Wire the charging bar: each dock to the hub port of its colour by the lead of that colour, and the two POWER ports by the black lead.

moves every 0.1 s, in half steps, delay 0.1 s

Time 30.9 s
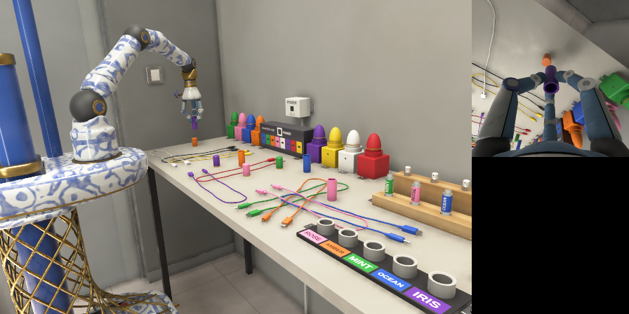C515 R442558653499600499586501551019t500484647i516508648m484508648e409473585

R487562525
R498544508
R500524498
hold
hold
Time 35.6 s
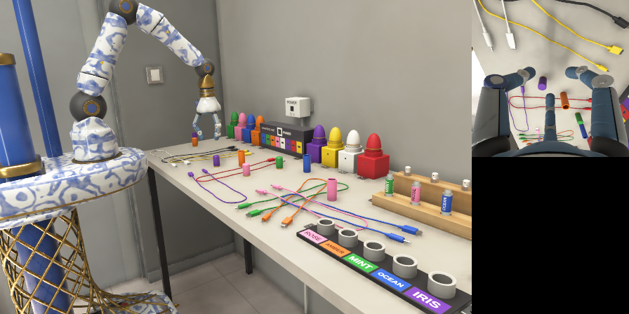C515 R472563568500600500600500507056t500464647i531518646m469518647e413449545

R521540439
R509538476
R500528496500502500500
R500516500
hold
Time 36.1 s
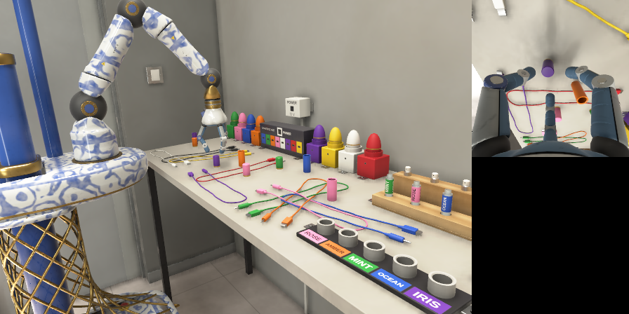C515 R477572555500600500600500501056t500464647i531518646m469518647e420452542

R500500502
hold
hold
R494510502
R490520504498500500500
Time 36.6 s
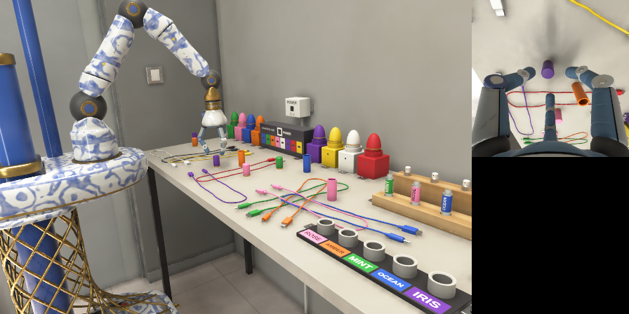C515 R477573555500600500600500501056t500464647i531518646m469518647e421453543

R490530502
R496534500
R498530500
R500520500
R500510500
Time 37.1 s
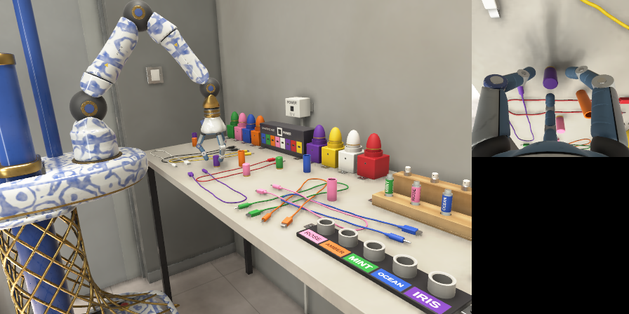C515 R475580555500600499600500501056t500464647i531518646m469518647e424455545

hold
R500500500
hold
Rt500510500i492495500m508495500
Rt500520500i487492501m514492501
Ri486492501m514492501
Ri488493500m512493500
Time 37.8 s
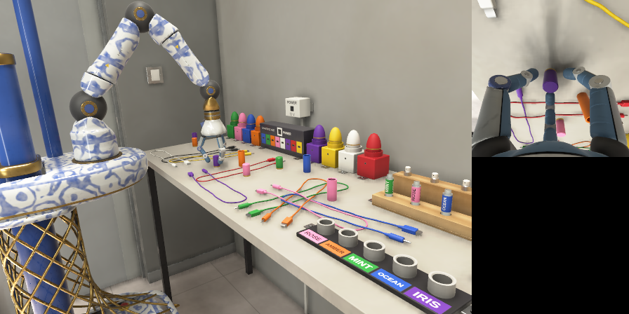C515 R475581555500600500600500501034t500478647i523513647m477513648e425456545

hold
Rt500502500i494497499m505497499
Rt500503499i491496497m508497497
Rt500505499i488494495m512496495
Rt500506498i486493493m514495493
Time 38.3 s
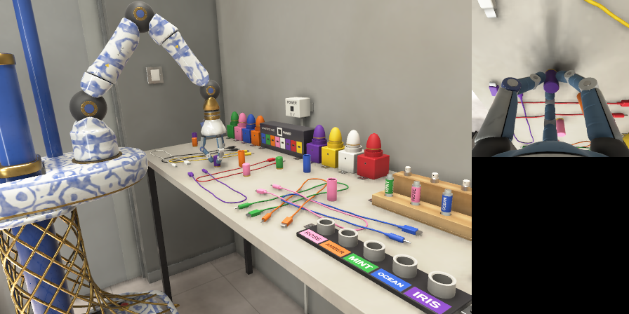C515 R475581555500600500600500501020t500483647i516509648m483509648e425456545

Rt500507497i484492491m517494491
Rt500508496i482492490m519493489
Rt500510495i481491488m520493488
hold
R500496500
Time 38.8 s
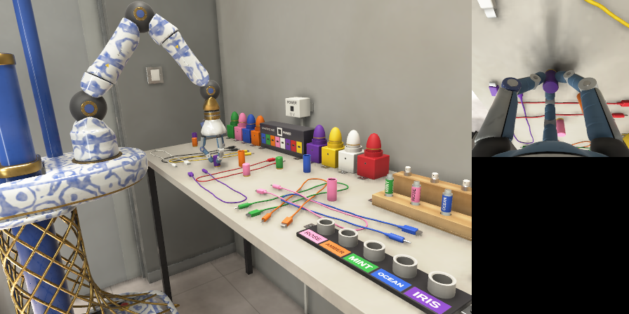C515 R475581555500600500600500501019t500483647i516508647m485508647e425456545

R500476500
R498454504
R489434521
R478424545
R465440570
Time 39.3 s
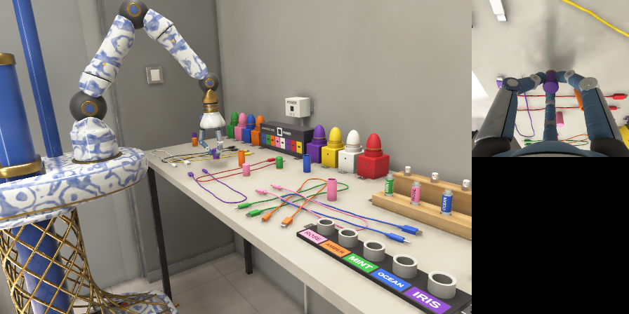C515 R474571558500600499600500501019t500483647i516508647m485509646e416450544

R458464588
R453480598
R453488600
R451494600502498500500
R451496600
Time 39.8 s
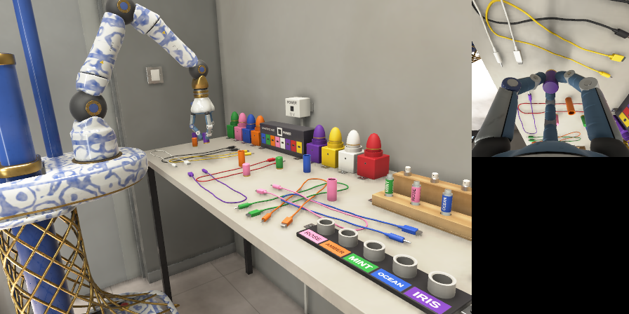C515 R462563582501600499600499501019t500483647i516508647m485509646e408449551

R451498600
R449500600
R451502598
R453500598
R451502600
